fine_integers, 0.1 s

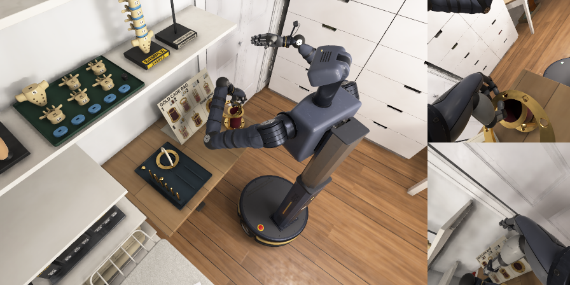R 601 -123 1273, 1 100 -4, 100 -1 -9, 96, tips 15 -12 123, 21 106 124, 4 106 125, -13 107 122, -28 104 102. L 468 89 1001, -1 0 -100, 9 100 0, 7, tips 19 -31 108, 18 -61 108, 6 -45 62, -10 -43 56, -22 -42 51. Base. Camera -313 752 2058, 48 -30 -82, -53 -85 0
60076,-12278,127272,-12853,-11681,-11348,9600,1494,-1204,12306,2111,10565,12424,395,10633,12532,-1255,10668,12163,-2814,10436,10223,46787,8907,100130,-1467,-31263,17,720,1905,-3051,10756,1848,-6068,10776,631,-4474,6243,-1033,-4266,5554,-2199,-4187,5080,0,0,0

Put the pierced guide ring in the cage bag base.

60063,-12310,127269,-12845,-11681,-11349,9600,1492,-1200,12307,2112,10562,12425,393,10631,12533,-1256,10666,12164,-2815,10434,10224,48499,4123,100164,-2756,-31211,34,0,1846,-4351,10003,2049,-4874,10129,632,-4452,6263,-1058,-4254,5565,-2156,-4185,5081,14,3,0
